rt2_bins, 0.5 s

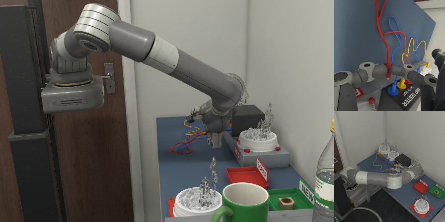R 522 -164 882, 0 69 -72, -5 72 69, 3, tips 0 -16 157, 30 94 177, 0 10 160, -30 95 176. Camera 190 -1255 1303, 16 95 -28, 98 -18 -4

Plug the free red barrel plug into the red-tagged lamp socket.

0 157 77 122 154 131 93 255 128 128 128 128 128 128 128 128 128 128 128 128
